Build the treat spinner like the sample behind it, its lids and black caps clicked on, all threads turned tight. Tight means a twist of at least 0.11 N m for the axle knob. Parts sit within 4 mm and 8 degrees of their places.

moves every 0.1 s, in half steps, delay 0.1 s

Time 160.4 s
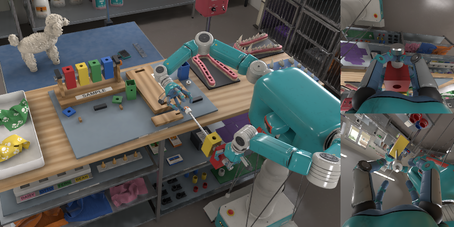C543 R531765549553518417585483550064t500461623i538500623m500539623r461500623e558735637 L577778476487597521478518404036t500510621i510500623m500460622r460500622e637711418

R498494507 Lt502478484i462508463m509542478r542504477
Lt502478484i462508463m509542478r542504477
Lt502478484i462508463m509542478r542504477
Lt502478484i462508463m509542478r542504477
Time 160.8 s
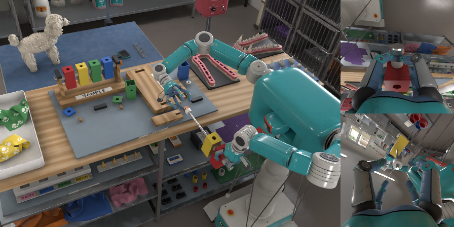C543 R530765550553518417585483550064t500461623i538500623m500539623r461500623e558735637 L577778476487597521478518404036t500510621i510500623m500460622r460500622e637711418

Lt502478484i462508463m509542478r542504477
Lt502478484i462508463m509542478r542504477
Lt502478484i462508463m509542478r542504477
Lt502478484i462508463m509542478r542504477
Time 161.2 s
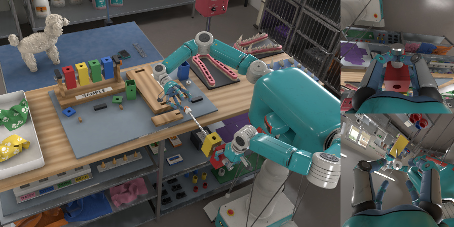C543 R530765549553518417585483550064t500461623i538500623m500539623r461500623e558735637 L577778476487597521478518404036t500510621i510500623m500460622r460500622e637711418

Lt502478484i462508463m509542478r542504477 B504500500
Lt502478484i462508463m509542478r542504477 B515500500
Lt502478484i462508463m509542478r542504477 B530500499
Lt502478484i462508463m509542478r542504477 B543500498
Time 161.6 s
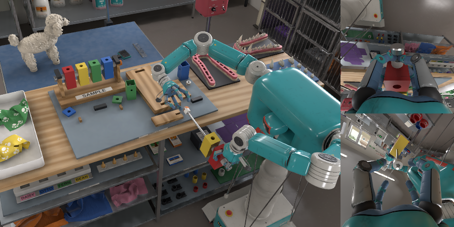C543 R525764547553518417585483550064t500461623i538500623m500539623r461500623e552735634 L572778473486597521478518404036t500510621i510500623m500460622r460500622e631711415

Lt502478484i462508463m509542478r542504477 B550500497
Lt502478484i462508463m509542478r542504477 B553500497
Lt502478484i462508463m509542478r542504477 B551500496
Lt502478484i462508463m509542478r542504477 B544499496
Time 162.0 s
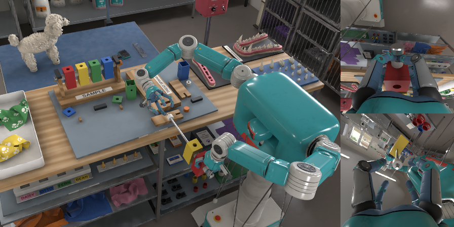C543 R504765536553518417585483550064t500461623i538500623m500539623r461500623e532735624 L551778462487597521478518404036t500510621i510500623m500460622r460500622e611711405

Lt502478484i462508463m509542478r542504477 B532499496
L510492505503500503500t502478484i462508463m509541478r542504477 B517499500
L508492503t502478484i462508463m509541478r542504477
Lt502478484i462508463m509541478r542504477
